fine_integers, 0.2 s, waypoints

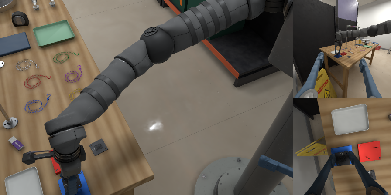R 744 -281 59, 18 -4 -98, -20 -98 0, 46. L 414 87 257, 57 -82 -8, -82 -55 -16, 124. Camera 770 135 867, -38 -51 -77, -80 60 0
74438,-28062,5926,30939,-3130,2833,4550,41396,8750,25709,16767,-10572,16846,12400

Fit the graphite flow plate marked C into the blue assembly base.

74440,-28054,5226,30939,-3130,2840,3936,41394,8749,25712,16766,-10573,16846,12400
